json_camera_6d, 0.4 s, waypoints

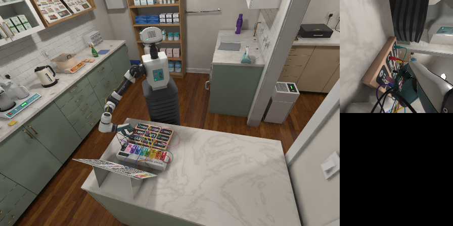R -280 172 1248, 73 68 8, 52 -62 59, 0, tips 17 38 107, 19 53 109, 7 45 63, -11 43 56, -22 42 51. Base. Camera 1898, -9 -73 -68
{"arm": {"position": [-0.280, 0.172, 1.248], "rotation": [-0.451, 0.393, 0.801, 0.516, -0.617, 0.593], "gripper": 0.000, "thumb": [0.017, 0.038, 0.107], "index": [0.019, 0.053, 0.109], "middle": [0.007, 0.045, 0.063], "ring": [-0.011, 0.043, 0.056], "little": [-0.022, 0.042, 0.051]}, "base": [0.000, 0.000, 0.000]}

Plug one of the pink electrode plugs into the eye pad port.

{"arm": {"position": [-0.273, 0.179, 1.254], "rotation": [-0.450, 0.394, 0.801, 0.513, -0.620, 0.594], "gripper": 0.000, "thumb": [0.018, 0.045, 0.103], "index": [0.020, 0.046, 0.105], "middle": [0.007, 0.045, 0.063], "ring": [-0.010, 0.042, 0.057], "little": [-0.021, 0.042, 0.051]}, "base": [0.000, 0.000, 0.000]}
